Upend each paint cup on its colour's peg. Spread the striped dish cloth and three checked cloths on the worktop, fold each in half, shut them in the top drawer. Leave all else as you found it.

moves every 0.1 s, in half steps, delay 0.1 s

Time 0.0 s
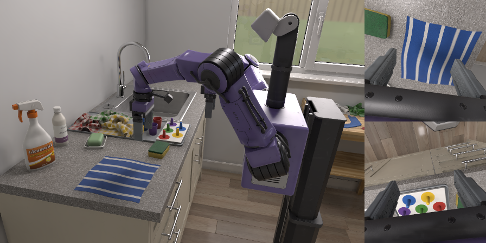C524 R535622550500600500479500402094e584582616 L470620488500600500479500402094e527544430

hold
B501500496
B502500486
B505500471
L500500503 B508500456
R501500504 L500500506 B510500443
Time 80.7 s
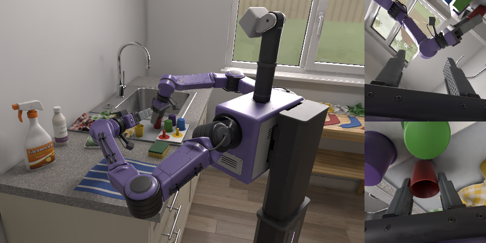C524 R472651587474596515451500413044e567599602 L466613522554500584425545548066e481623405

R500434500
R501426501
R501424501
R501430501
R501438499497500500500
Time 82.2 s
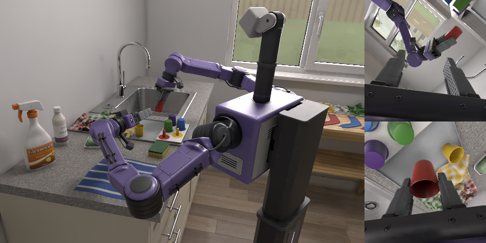C524 R475627581465593488446469422044e572595606 L466613522554500584425545548066e481623405

R514486471460512512500
R516486470458510513500
R516486470458510513500
R516484470458510513500
R516484470457512512500
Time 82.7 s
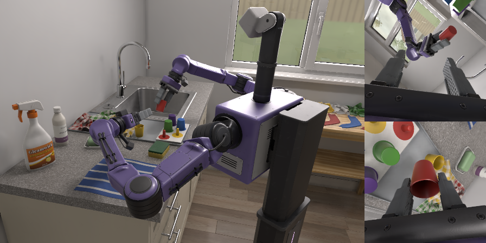C524 R478624575455582465444444439044e579604611 L466613522554500584425545548066e481623405

R517484468455512513500
R516484470455512513500
R517484471455512513500
R516486473457512514500
R516486473457510514500e534572496 L501500501
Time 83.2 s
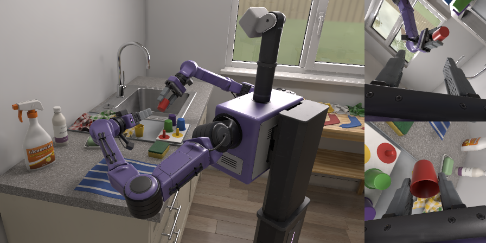C524 R481621569444564447446424465044e586616614 L466613522554500584425545548066e481623405

R517486474458510513500e534570494 L506500510
R516484475460510512500 L514500522
R515484478461510510500e537552494 L525500537
R514486480462510512500e539540495 L531500547e471450512
R512488481464510511500e540530500 L536500559
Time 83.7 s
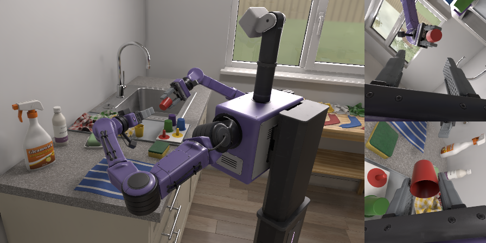C524 R484617563435541436452413492044e594629613 L468613526554500584425545548066e480621406

R512488484467510511500e537524499 L540500563
R512488484468508509500e533524498 L541500568499498501500
R509490486471508510500e531522496 L541500568e461406543
R508490488474506510500e526518496 L539500565
R508492491477506507500e521514497 L538502560
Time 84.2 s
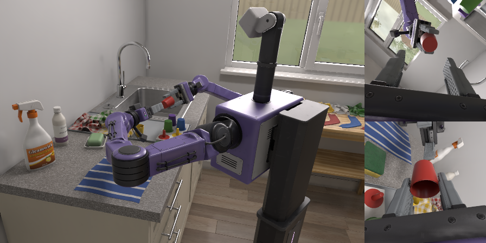C524 R486615560429521433459410516044e601635613 L477613539554501584425545548066e472604412

L532502552
R502498496491502502500 L529502544
L525500540
L523500535
L522500534
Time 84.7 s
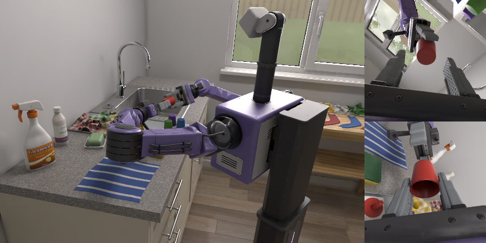C524 R487614559427513433462411525044e604637612 L483613549554501584424545548066e467593421

L521500532
L519500531
L517500528
L514500522
L510498518
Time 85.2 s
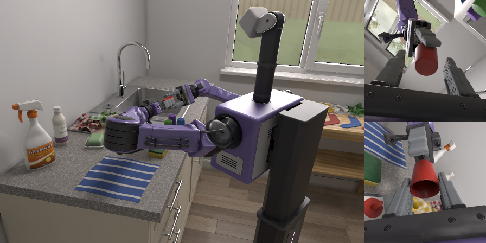C524 R487614559427513433462411525044e604637612 L487613555553501585424545547066e464590428

hold
hold
L501500501
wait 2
L500500500500500500497
hold
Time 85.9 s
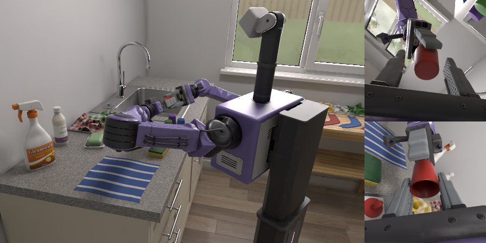C524 R487614559427513433462411525044e604637612 L488613557553501585424545547066e463589430

L500500500500500500497
hold
L500500500500500500497
hold
L500500500500500500497
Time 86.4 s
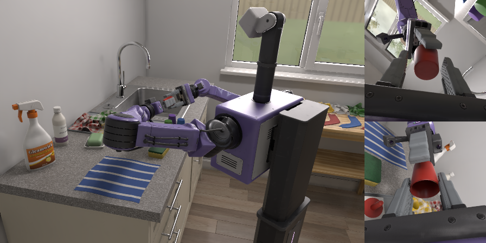C524 R487614559427513433462411525044e604637612 L488613557553501585424545547058e463589430

hold
L501500499500500500497
hold
L501500499500500500497
L500498500
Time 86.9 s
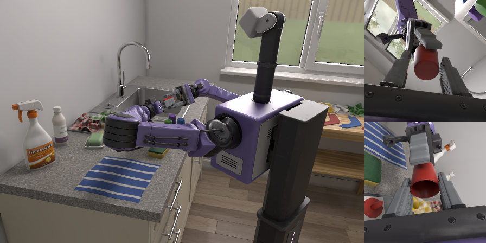C524 R487614559427513433462411525044e604637612 L488613557553501585424545547052e463589430

L500498500500500500497
hold
L500500500500500500497
hold
L500500500500500500497
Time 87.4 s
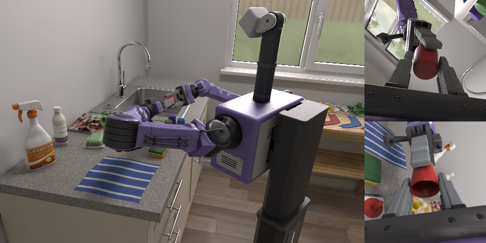C524 R487614559427513433462411525044e604637612 L488613557553501585424545547043e463589430

hold
L500500500500500500497
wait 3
R501498501500500500516
hold
hold
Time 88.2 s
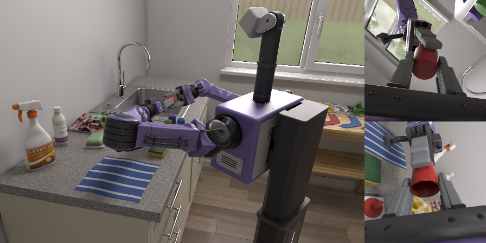C524 R487614559427513433462411525048e604637612 L488613557553501585424545547040e463589430

R500500500
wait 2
R507500507
R513500518
R522500531e531490507
R529500541e540480512
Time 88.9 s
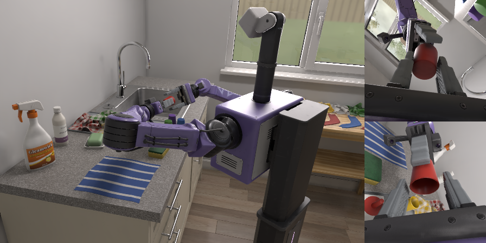C524 R488614561427513433462411525060e605637612 L488613557553501585424545547040e463589430

R534500547e546472515
R534500550e547470514
R531500550e543470512 L501502501494496500500
R527500548501498499500e535466512 L499502501486492499500
R517502544507498496500 L499504501480490499500
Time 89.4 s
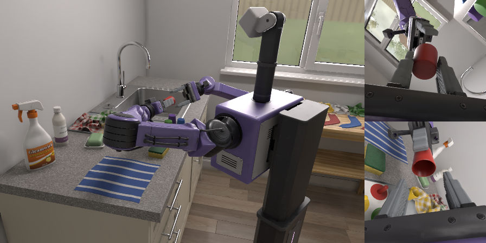C524 R495614570427513433462411525060e614632615 L488614557553502585424546546040e463589430

R510504539514498495500 L497504503477488499500
R505506536519498491500 L499506501475486498500
R502508536523496490500 L497506503472484501500
R501508537526496487500 L497506503469484501500
R501510537531496486500 L497506503467482499500
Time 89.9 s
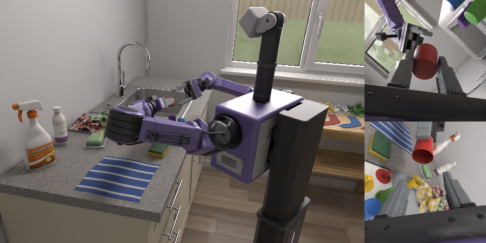C524 R496615578429524434457411514060e617626617 L488615558544517588421553530040e466583429

R501508537532496485500 L496506501466482498500
R499510538534496484500 L496508501465480499500
R498510537535494485500 L494508500463480501500
R498510540536494484500 L496508501463478501500
R498510540538494482500 L494508500462478499500
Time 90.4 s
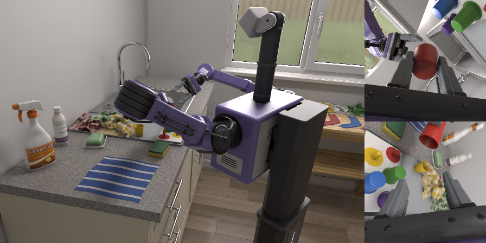C524 R496618586435546440448415492060e613618619 L487616558533538586419558505040e473566432

R498510540541494483500 L496508498462478499500
R496510538541494483500 L496508498459478499500e574420547
R496510538542494481500 L497508497459478499500e550450536
R496510538542496481500 L496506498460478500500e530470527
R495508537542496481500 L495506497462478499500e524476527
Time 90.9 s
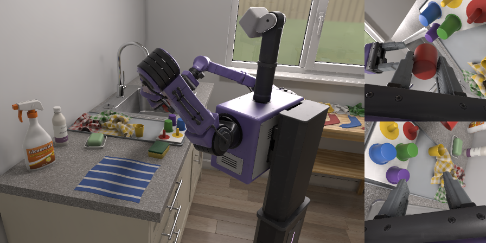C524 R496620594445569453439428467060e607608620 L486618558521562576420555477040e487548441

R495508537542494481500 L493506495462478499500e526476533
R496508538542494481500 L495506497462478499500e533472540
R498508540541494483500 L496506496462478499500e538470546
R496506538541494483500 L497506497462478499500e542470551
R496504535539494481500 L498506494465478499500
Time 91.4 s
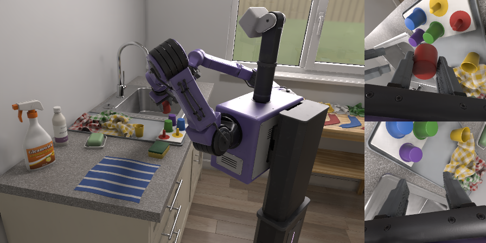C524 R495622602457586475432450446060e600598618 L485619557510580559426546451040e493543448

R495504534538496482500 L499506496465480499500
R497502532538496482500 L499508496467482499500
R498502531536496484500 L500510497467484499500
R497502530535494485500 L499516499470484500500
R497502527533496486500 L499520499470484500500
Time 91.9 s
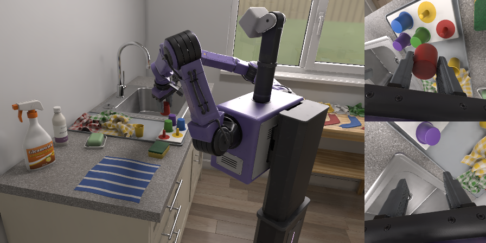C524 R494623609469595498430475433060e594589615 L485621556504592539434531432040e502538459

R497502524529496488500 L499524499470482500500
R497502521528496489500 L499526499469484498500
R499500520525496489500 L499528499470484500500
R499500517522498491500 L499530499470484500500
R499500511515498492500 L499532499473484500500
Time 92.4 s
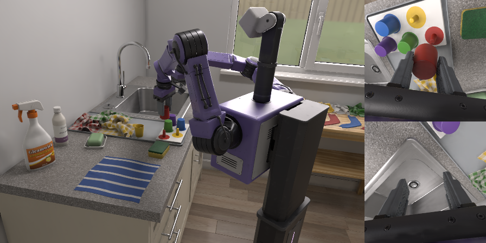C524 R494623614477596516431495428060e589584612 L485626556501598518443515419040e508537472

L501530499476486500500
L501530499479488500500
L501530499482490500500
L499532499
L499536499
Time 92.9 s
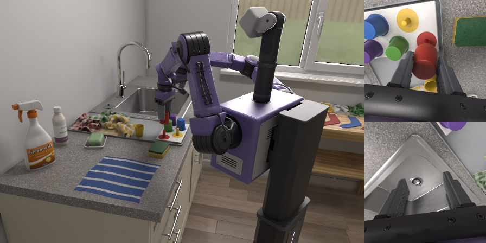C524 R494623615479596521431501428060e588582611 L485633556500600502451501413040e510540483

L499540499497500500500
L500542500
L500544500
L500544500
L501542499
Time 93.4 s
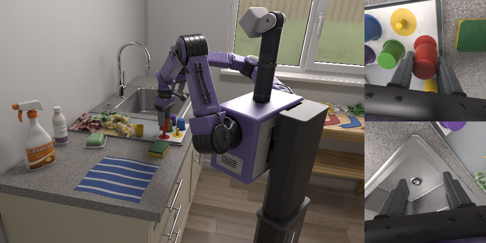C524 R494623615479596520431501428060e588582611 L484641556500600500451500413040e509542488

L501538499
L500532500
L500526500
L500516500
hold
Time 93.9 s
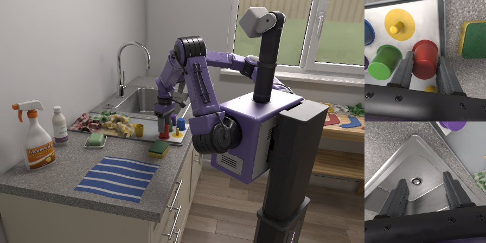C524 R494623615479596520431501428060e588582611 L484648556500600500451500413040e508544492

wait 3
L500500500
L500502500
L500504500
L500506500
L500508500
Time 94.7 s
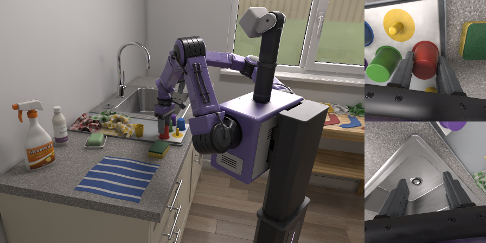C524 R494623615479596520431500428060e588582611 L484649556500600500451500413040e508545492

L500508500
L500510500501500499500
L500510500
L500500500500500500500
hold
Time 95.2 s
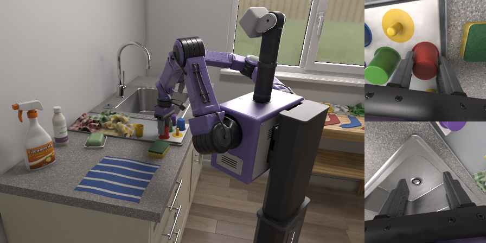C524 R494623615479596520431501428060e588582611 L484651556500600500451501413040e507545493

hold
hold
hold
hold
L500498500500500500514
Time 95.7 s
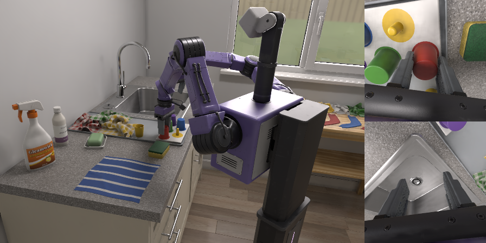C524 R494623615479596520431500428060e588582611 L484650556500600500451500413040e508545493

hold
hold
L501500499
hold
hold
L500500500
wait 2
L500484500
L500466500
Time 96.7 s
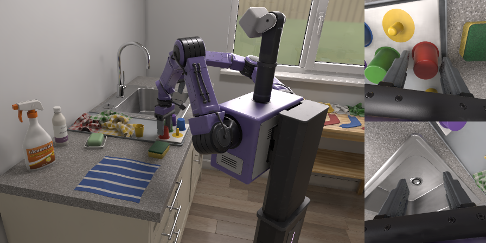C524 R494623615479596520431500428060e588582611 L484650556500600500451500413054e508545493

L500444500501500499500
L501432499
L500428500
L499432499
L498444494506502500500
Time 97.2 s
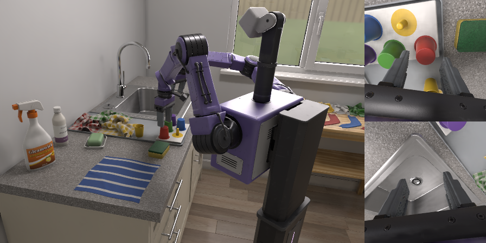C524 R494623615479596520431500428060e588582611 L485638556500600501451501413054e510542488

L492458488511506501500
L489468478518510500500
L485472471521512500500
L482472465524514500500
L480474462527514500500
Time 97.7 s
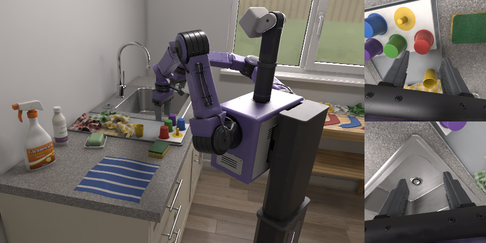C524 R494623615479596520431500428060e588582611 L483630552501599511446510416054e509538478

L478476458530516500500e461498393
R499500499 L476476455530516500500e425520371
R494502490500498500500 L477478453530518500500e393550349
R484504479500496500500 L477478453533518501500e379582340
R475506469500492500500 L477482456533518501500e384608346
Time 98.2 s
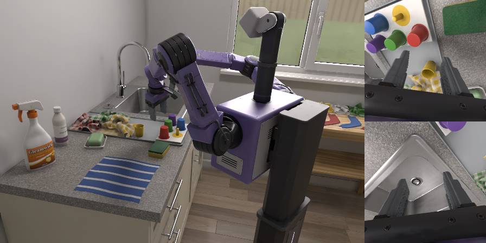C524 R493623614479596520431500427060e588582611 L478625543503595531437526427054e498539454

R468508461500492500500 L477482459533518501500e399628357
R463508452500490500500 L479484465533516501500e417638376
R459510445500490500500 L481484469531516502512e435642394
R454512439500488500500 L483488475531516502500e453638414
R450514435500488500500 L487492479531516502500e466636429
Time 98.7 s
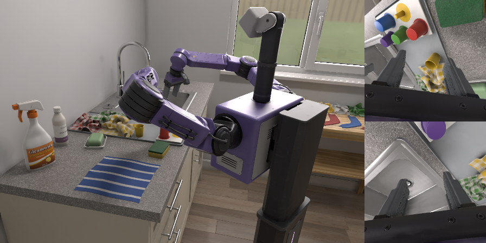C524 R486625605478596519436501423060e582582608 L474621536508585552429541443066e478564426

R446514430500488500500 L490492485533518501500e475638442
R443514427500486500500 L491492487533518501500e485638450
R441516424500486503500 L490492485534518499500e494636463
R439516423500486503500 L490492485534518499500
R441518421500486503500 L490492485535518501500
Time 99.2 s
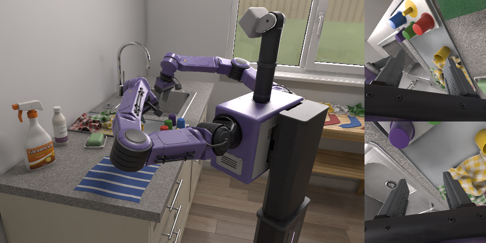C524 R475628591476596517444501417060e570583601 L471620532516571569423552464066e472593413

R442518423500486500500 L490492485535518501500e521600473
R445518426500486500500 L492492485535520501500e525584477
R445518429500488500500 L492492485535520501500e528566478
R449518433499488501500 L492490485535520501500e528554480
R453520438499488501500 L492490485535518501500e526542485
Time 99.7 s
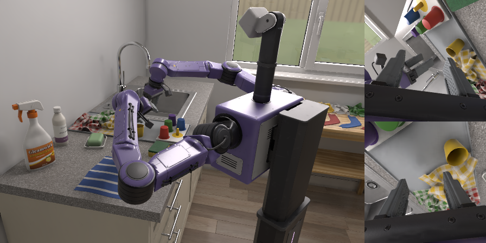C524 R462632575475596514452501412060e558586590 L469618529526552582419558489066e476614408

R458520444500488503500 L492490485535518501500e525534486
R463520450501490501500 L492490485535518501500
R468520458501492501500 L494490487534518502500
R475522466500492500500 L494490487533518501500e513526497
R484524479 L494492487533518501500e509516498
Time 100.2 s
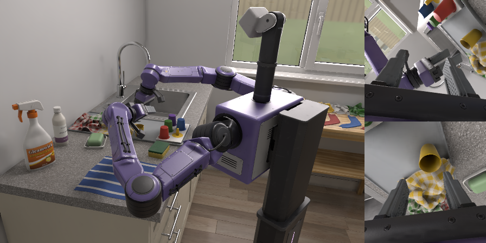C524 R454636564474596513458500409060e550589580 L468616526537531588419557514066e481622405

R494528490 L495492488530516500500
R499534499 L495492488530516500500
R500538500 L496492490528514502500e500506503
R500542500 L496494490525514502500e497498503
R500542500 L496496490524514500500e494494502
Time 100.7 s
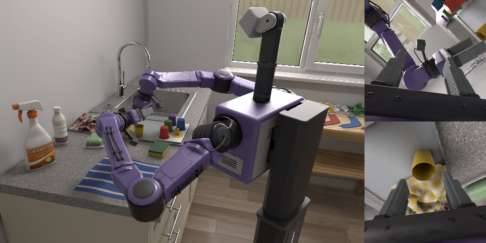C524 R453643562473596512460500408060e548593578 L466614524547512587422551535066e483625405

R500540500 L498494491521512500500e494494502
R501536501 L498494494518510500500e493494504
R500532500 L499496496513506499500
R500526500
R500516500
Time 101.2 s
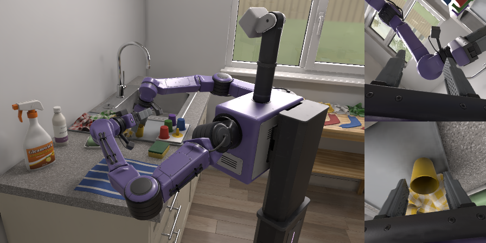C524 R453650562473596512460500408060e548597579 L466613522553500585425546547066e482624405

hold
hold
hold
R501500501500500500497
hold
hold
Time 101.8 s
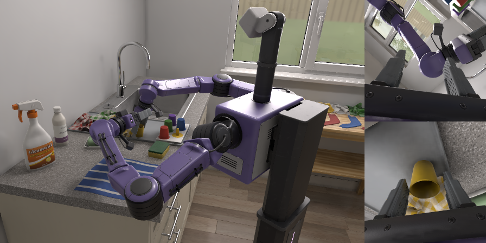C524 R453652562473596512460500408059e548598579 L466613522553500585425546548066e482624405

R500498500500500500497
hold
R500498500500500500497
hold
R501500499500500500497
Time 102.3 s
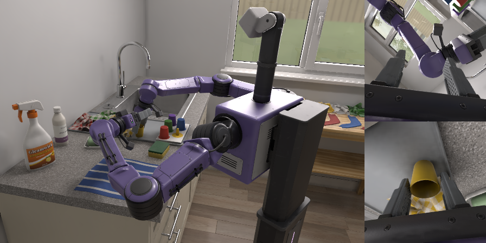C524 R453652562473596512460500408051e548598579 L466613522553500585425546548066e482624405

hold
R500500500500500500497
hold
R500500500500500500497
hold
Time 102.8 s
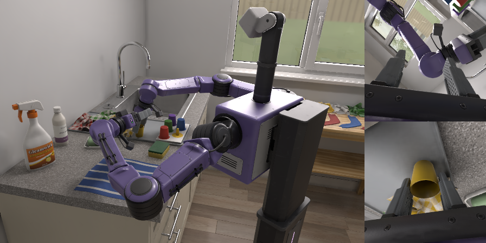C524 R453652562473596512460500408045e548598579 L466613522553500585425546548066e482624405

hold
hold
hold
R501486501
R501470501
R500450500
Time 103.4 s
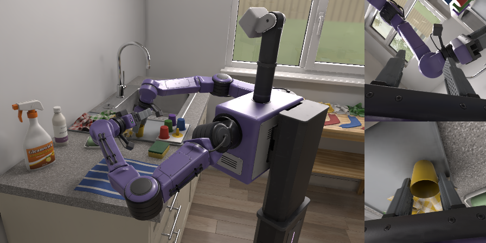C524 R453651562473596512460500408044e548597579 L466613522553500585425546548066e482624405

R500436500
R500426500
R500424500499500501500
R500430500
R501440501
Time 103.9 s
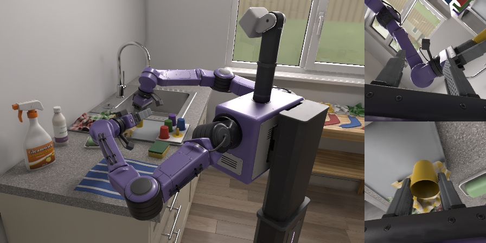C524 R453638562473596512460500408044e549591577 L466613522553500585425546548066e482624405

R504456499494502502500
R509470498487504503500
R514480498480506504500
R517484498474508507500
R521486497471510507500
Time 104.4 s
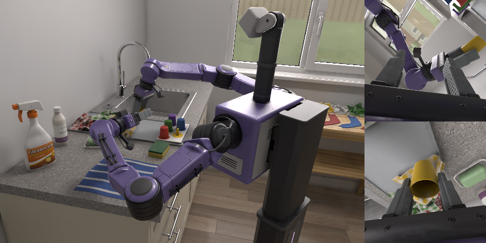C524 R454630562471596505458492410044e550587579 L466613522553500585425546548066e482624405

R523486496468510509500
R526488496467510508500
R529488496464510508500
R530486495461512508500
R533484495460512509500
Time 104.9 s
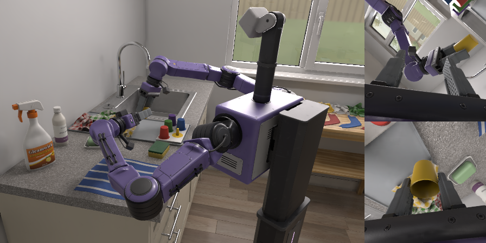C524 R459627561465593486453469417044e557591591 L466613522553500585425546548066e482624405

R534484494458514510500e545554559
R536486495458514510500
R536486495457514512500
R536486495457514512500
R536484495454512511500
